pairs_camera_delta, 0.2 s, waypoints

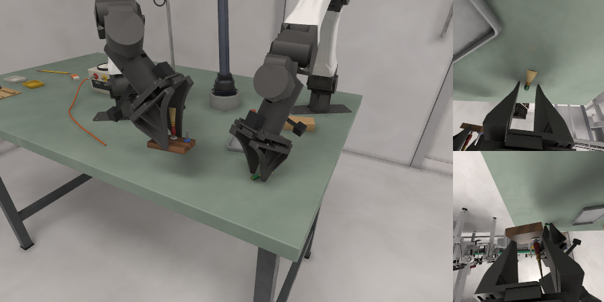R -110 -23 564, 61 78 12, 33 -39 86, 49. L 70 45 606, -41 89 21, 58 43 -69, 32. Camera 363, 1 -86 -51

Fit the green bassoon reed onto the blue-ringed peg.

R: position x=+0 y=+0 z=+0 grip=-10 | L: position x=+0 y=+0 z=+0 rotation rx=+0.0 ry=-0.1 rz=+0.0 grip=-29
